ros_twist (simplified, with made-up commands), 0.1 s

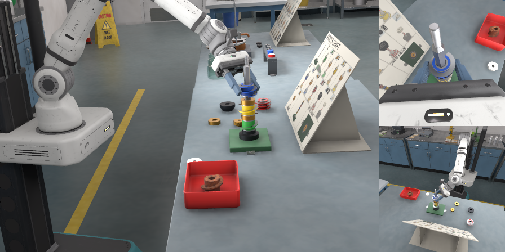R 698 2 948, 56 -52 -64, -69 -73 0, 55. Camera 1006 -1502 1383, -29 90 -33, 96 29 -7

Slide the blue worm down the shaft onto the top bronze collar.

twist: {linear: {x: 0.003, y: 0.000, z: -0.037}, angular: {x: 0.00, y: 0.00, z: 0.00}}
gripper: {position: 0.043}
